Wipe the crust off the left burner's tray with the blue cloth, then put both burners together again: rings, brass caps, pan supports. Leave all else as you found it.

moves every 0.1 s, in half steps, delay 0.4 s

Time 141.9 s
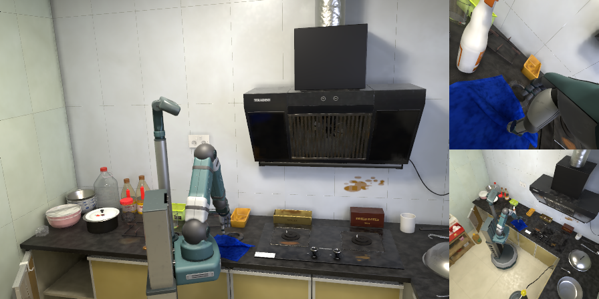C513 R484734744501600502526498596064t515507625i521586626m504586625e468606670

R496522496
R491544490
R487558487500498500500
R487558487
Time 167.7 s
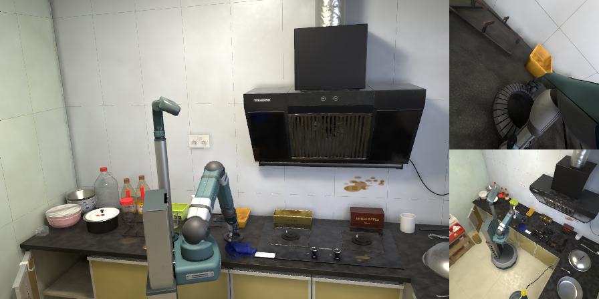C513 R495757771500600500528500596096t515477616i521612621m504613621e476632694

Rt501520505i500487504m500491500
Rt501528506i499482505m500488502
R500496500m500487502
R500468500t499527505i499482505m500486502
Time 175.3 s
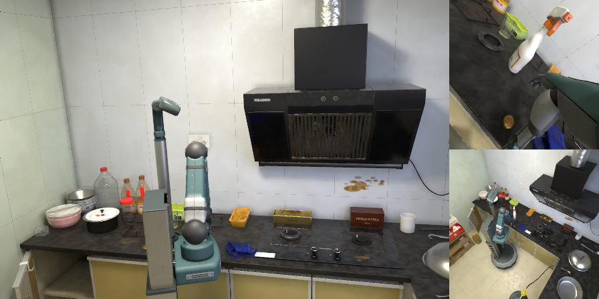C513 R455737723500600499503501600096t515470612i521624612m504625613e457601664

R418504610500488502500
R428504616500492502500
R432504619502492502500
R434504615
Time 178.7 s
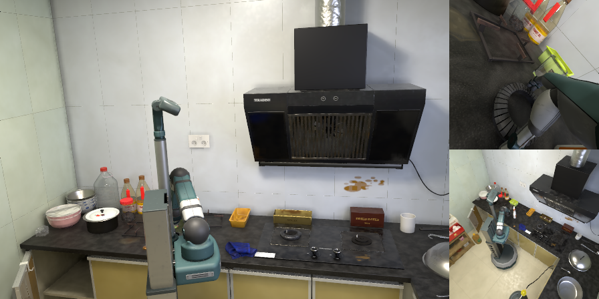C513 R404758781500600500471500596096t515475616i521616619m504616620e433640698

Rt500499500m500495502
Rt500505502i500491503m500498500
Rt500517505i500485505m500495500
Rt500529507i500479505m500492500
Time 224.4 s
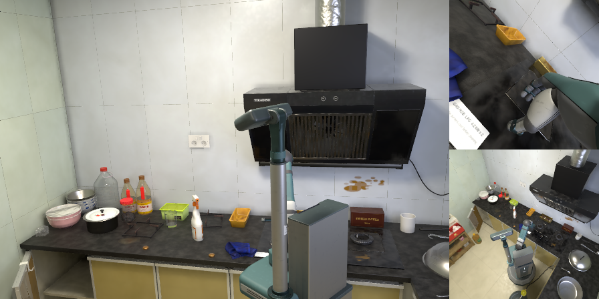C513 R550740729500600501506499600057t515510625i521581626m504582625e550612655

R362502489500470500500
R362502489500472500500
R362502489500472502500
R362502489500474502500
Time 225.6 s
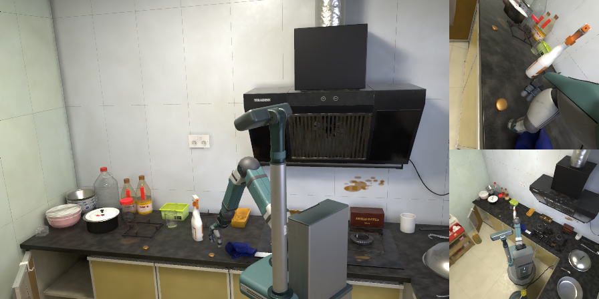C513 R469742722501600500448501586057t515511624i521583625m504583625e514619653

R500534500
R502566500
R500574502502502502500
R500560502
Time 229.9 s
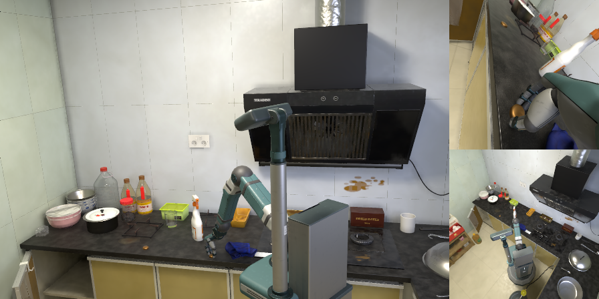C513 R464757722499600501446499584027t515515625i522556626m503556626e508630659

R582436508498514498500
R610474508500520500500
R624494510500524500500
R628498511500524500500
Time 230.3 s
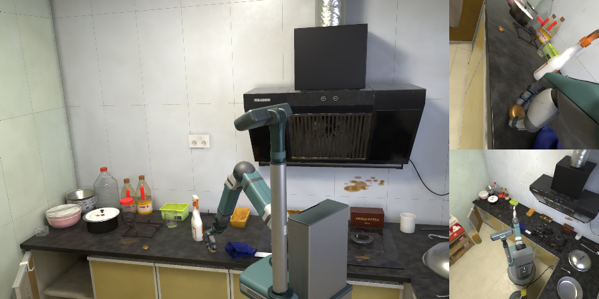C513 R466746721500600500447500585026t515515625i522556626m503556626e512622655

R630500511500524498500
R630500511500526498500
R632500511500528500500
R632500511500528500500
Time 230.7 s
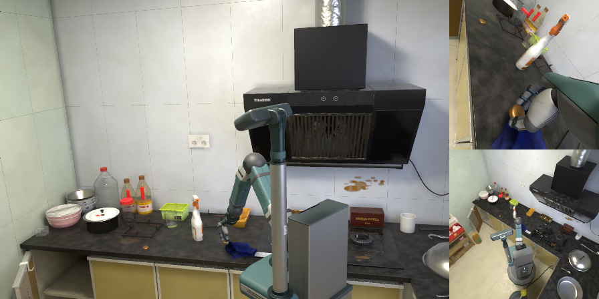C513 R486737723500600500459500591026t515515625i522556626m503556626e523613651

R632500511500528498500
R630498511500526498500
R632498511500528498500
R634500511500528498500
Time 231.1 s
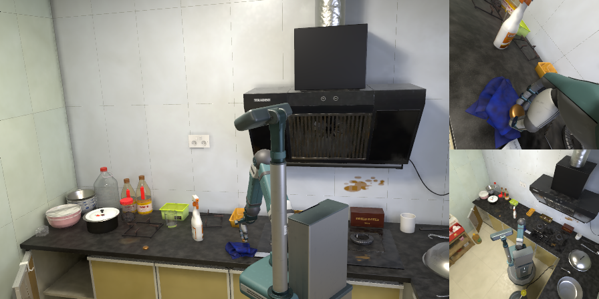C513 R513737725500600500477500597026t515515625i522556626m503556626e534610652

R634500511500528498500
R634498511500528500500
R632498509500528500500
R632500509500526498500t500518497m501493496
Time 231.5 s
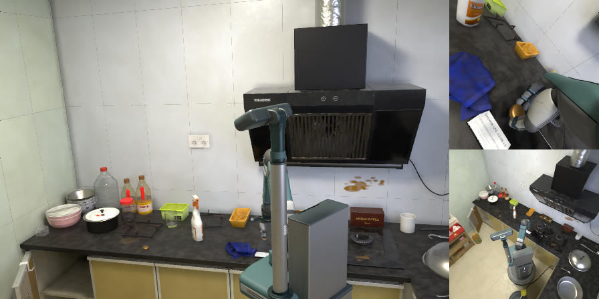C513 R539737727500600500497500600026t515515625i522556626m503556626e545609652

R632500509500524498500
R632500509500524498500
R632498509500524498500
R632500509500524500500
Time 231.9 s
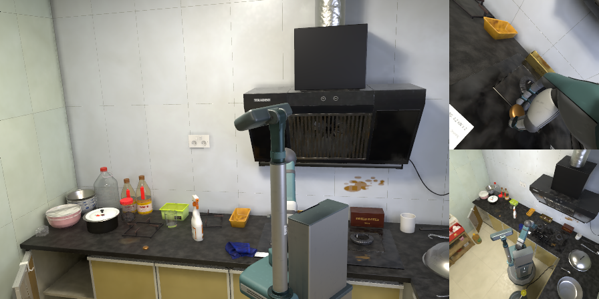C513 R566737729500600500518500598026t515515625i522556626m503556626e556611652

R632500507500522500500
R632498507500522498500
R630498507502520498500
R630500507502520498500
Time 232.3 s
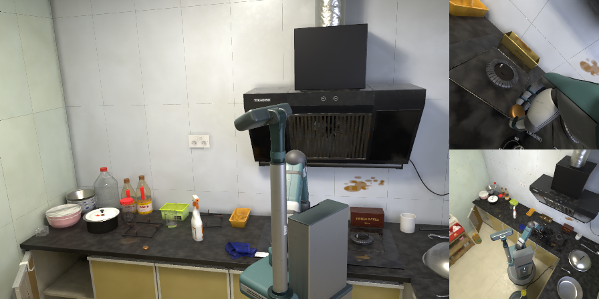C513 R593737731500600499535501594027t515514625i522556626m504556625e567614653

R628500507500518498500
R628500507500516498500
R628504509500516498500
R626506508502516500500
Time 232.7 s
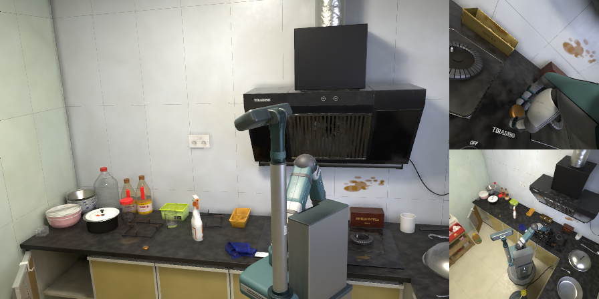C513 R620737733500600499550501587027t515514625i522556626m504556625e579620654

R622508506502514498500
R614508506500512498500
R592508505500510498500
R568508503502508498500
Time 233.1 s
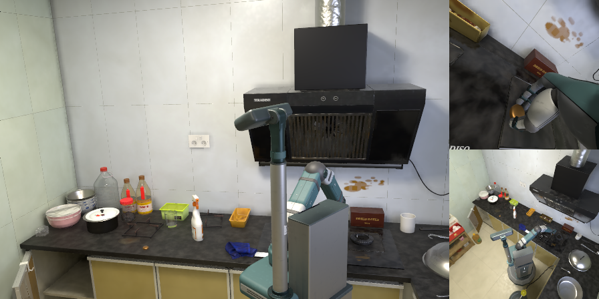C513 R647737735500600499561501580027t515514625i522556626m504556625e590630656

R536504502
R512500499
R502498500500500500500
R500498500500500500500
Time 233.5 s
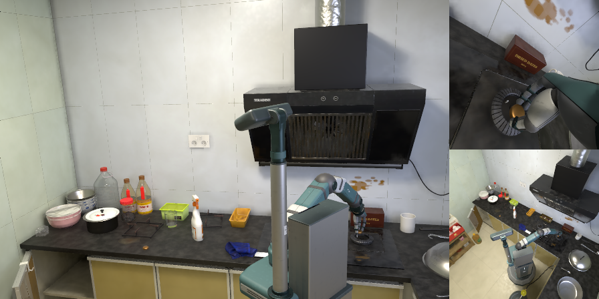C513 R670739737500600499568501573027t515514625i522556626m504556625e600644657

hold
R500502502
R499510512
R499522522500498500500
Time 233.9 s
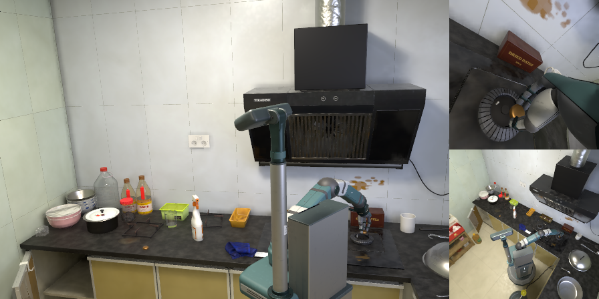C513 R675739737500600500569500572027t515514625i522556626m504556625e602648657

R501528524
R501530518500498500500
R499528510
R500524504
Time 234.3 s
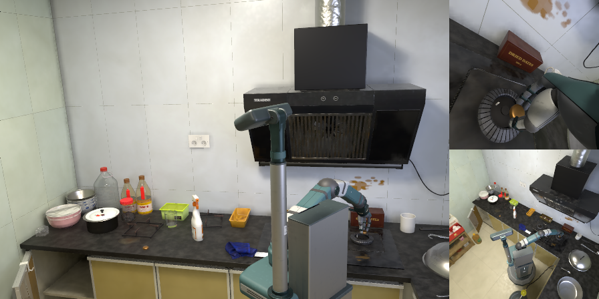C513 R675740738500600500569500572027t515514625i522556626m504556625e603649657

R500516500
R500512498
R500508500
R498506500
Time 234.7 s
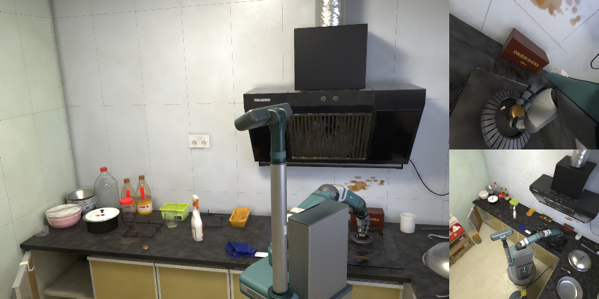C513 R675746742500600500568500573027t515514625i522556626m504556625e603657660

R496504498
R494504494
R494504494
R496504496
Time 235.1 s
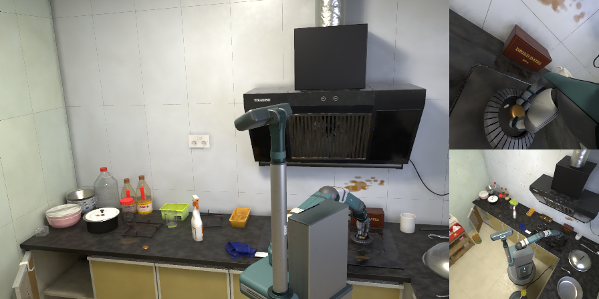C513 R675749742500600500568500573027t515514625i522556626m504556625e604659660

R496500502
R498500504
R502500502
R504500500
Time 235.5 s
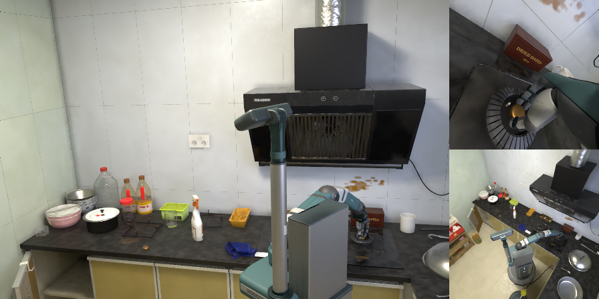C513 R674750741500600500568500573027t515514624i522556626m504556625e603658660

R504500496
R504500494
R500500498
R498500500
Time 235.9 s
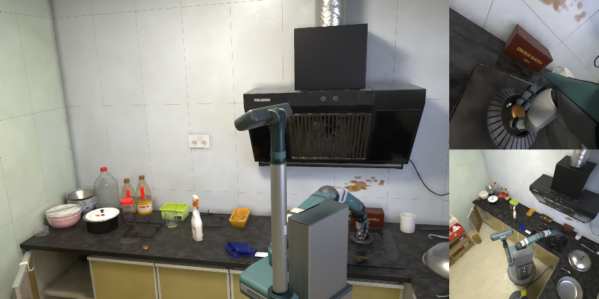C513 R674750742500600500568500573027t514514624i522556626m504556625e603659660

hold
hold
Rt498492499i500504500m500504499
Rt498491499
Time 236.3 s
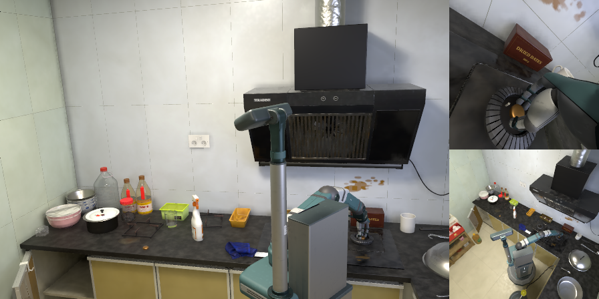C513 R675750742500600500568500573027t515514624i522556626m504556625e604659660

Rt498491499
R500500500t499495500i500505501m500505501
Rt499500500i500505501m500502501
Rt499503500i500502501m500504502
Rt499504500i500499500
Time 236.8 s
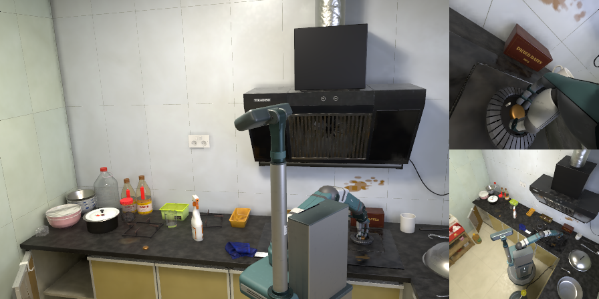C513 R675750742500600500568500573033t514510624i522558626m504558624e604658660

Rt500503500i500497500m500503502
Rt501501500i500495499
Rm499502501
Rt501499500i500499499m499501500
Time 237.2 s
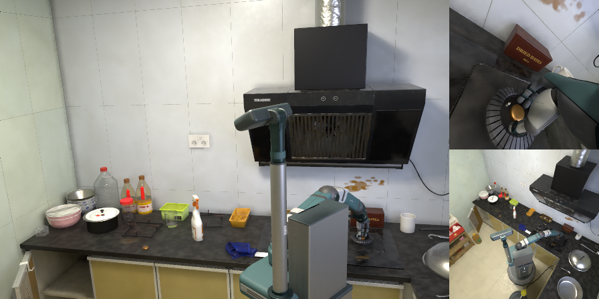C513 R675750741500600500568500573038t512508624i522562627m504561625e604658660

Ri500501500m499500500
Ri500502500m500500499
Rm500500499
Rm501500499
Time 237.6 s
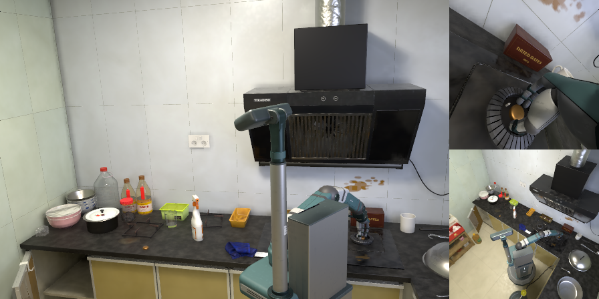C513 R675750741500600500568500573034t513510624i522558626m504562626e604658660

R500494500m501500500
R498464500m501500501
R488436501t500502500i500501500
R452430498500494500500t500503501i500502500
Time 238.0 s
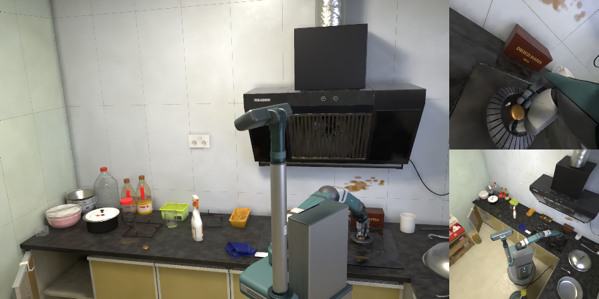C513 R675750741500600500568500573035t513510624i522559626m503561624e604658660

R412444496500490500500t500504501
R386468494500488500500
R374492492498486502500t500503500
R370504493498484502500
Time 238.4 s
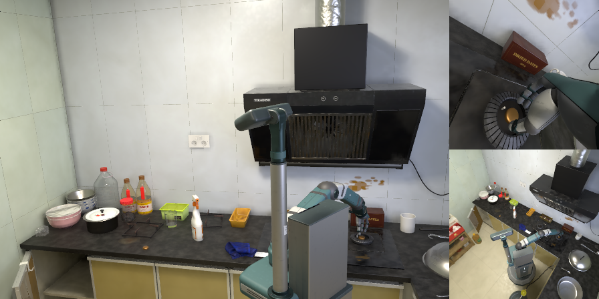C513 R673742741500600500568500574035t513510624i522560626m504561625e602653659

R368506493498484502500
R366504493500482502500i499501500
R366504495500480500500
R366504495498480500500
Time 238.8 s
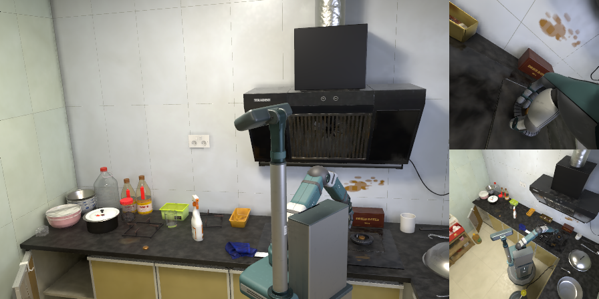C513 R648736740500600500560500580032t513514625i522561626m504561625e592634657

R368504495498480502500
R368504495500480502500
R366504495500478502500
R366504495500476502500
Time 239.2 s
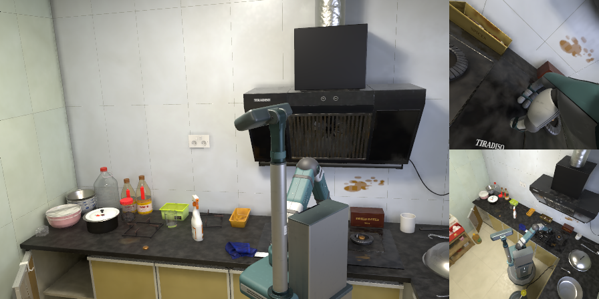C513 R621737738501600500549499587032t514515625i521562626m504561625e580623656

R364504493498476502500
R364504493498474502500
R364504495500474500500
R366504495500474500500
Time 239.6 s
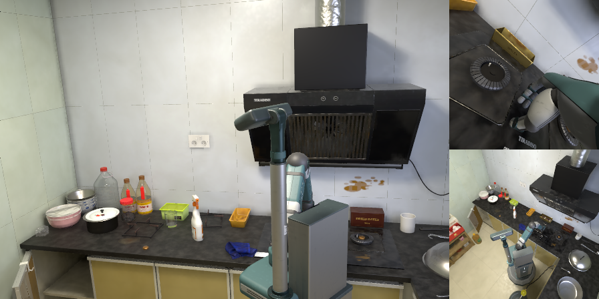C513 R593738736500600500534500594032t514515625i521562626m504561625e569617656

R366504495500474502500
R364504493500474502500
R364504493500472502500
R364504493500472500500
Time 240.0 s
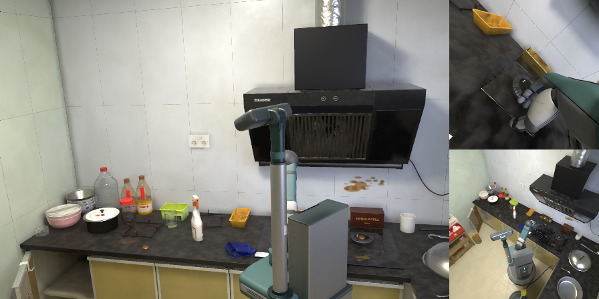C513 R566739734500600500516500599032t514515625i521562626m504561625e558614656

R364504493500472500500
R364508493500472502500
R372520491500476502500
R406550493500482502500
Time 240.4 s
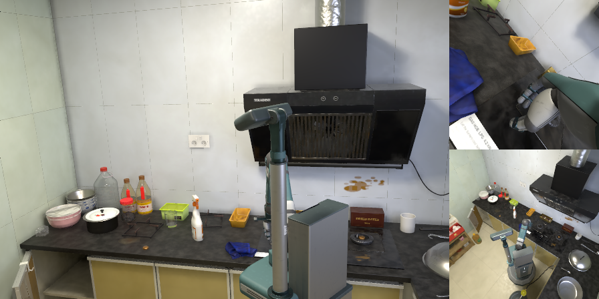C513 R538739733500600500496500600032t514515625i521562626m504561625e546613656

R442574497500490500500
R472574499500494500500
R490556497
R496528498
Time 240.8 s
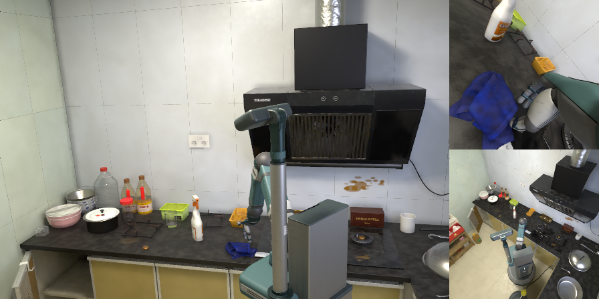C513 R512743731500600500477500597032t514515625i521562626m504561625e534615657

hold
hold
hold
hold
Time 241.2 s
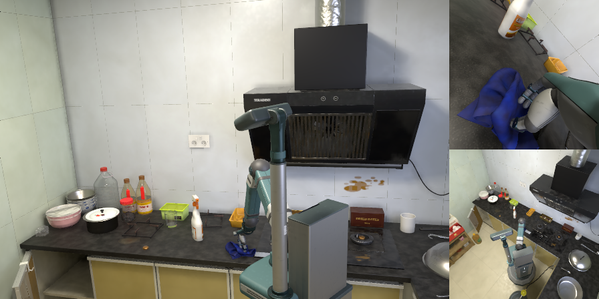C513 R507755731500600500473500596032t513514624i521561625m504561625e529625665

R494508500
R484506503502498502500
R467504512502496502500
R457504522502494500500
R449504527502492500500
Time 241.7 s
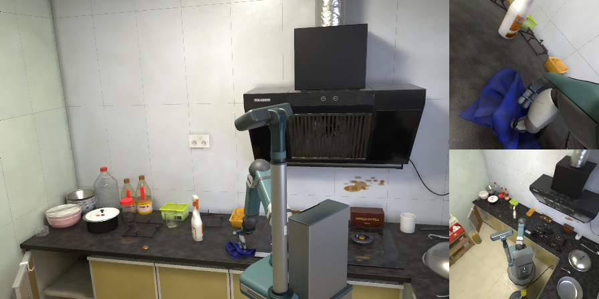C513 R506755731500600499473501596032t512514624i521561625m504561625e529625665

R444504529500492500500
R442504529500492500500
R442504529502492500500
R447502527502492500500
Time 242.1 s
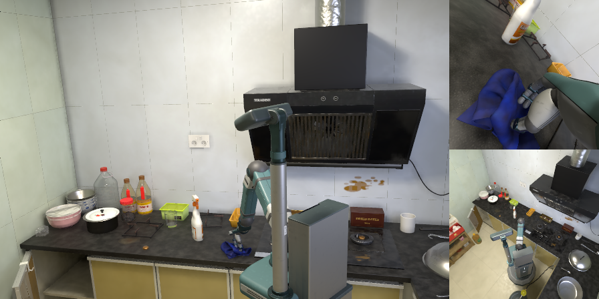C513 R499755734500600500470500595032t512514624i521561625m504561625e526626665

R453504524502494500500
R465504518502496500500
R475504511
R488504505
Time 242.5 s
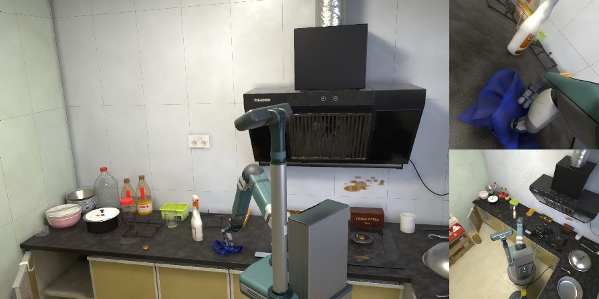C513 R487755740500600500464500593032t512514624i521561625m504561625e521631666

R496504502500500500500
hold
hold
R502472502
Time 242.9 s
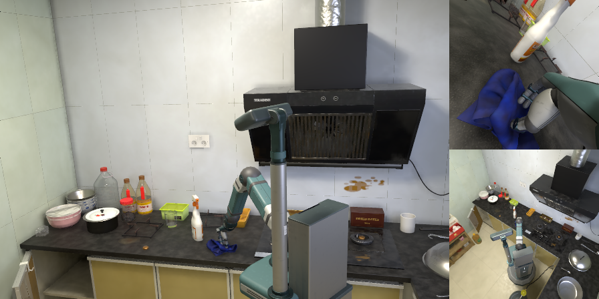C513 R480755743500600500461500592032t512514624i521561625m504561625e517634667

R506440500
R526416495502504500500
R549412486502508500500
R563434483500510500500
